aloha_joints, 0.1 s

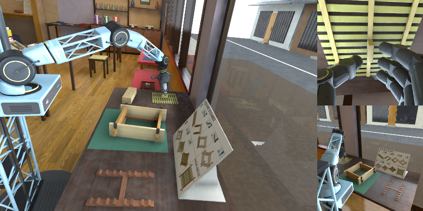R joints -23 69 17 53 -24 48 -38, 898 472 65, 22 8 -97, 17 98 12, 27, tips 0 -26 176, 30 24 178, 0 24 178, -30 24 178. Torso joints 544. Camera 479 -937 663, 23 86 -45, 97 -21 9
[-0.401, 1.202, 0.293, 0.921, -0.417, 0.830, -0.661, 0.18, 0.000, -0.026, 0.176, 0.030, 0.024, 0.178, 0.000, 0.024, 0.178, -0.030, 0.024, 0.178, 0.544]

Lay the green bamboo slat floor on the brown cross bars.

[-0.404, 1.227, 0.290, 0.914, -0.421, 0.809, -0.666, 0.18, 0.000, -0.026, 0.176, 0.030, 0.024, 0.178, 0.000, 0.025, 0.178, -0.030, 0.025, 0.178, 0.544]
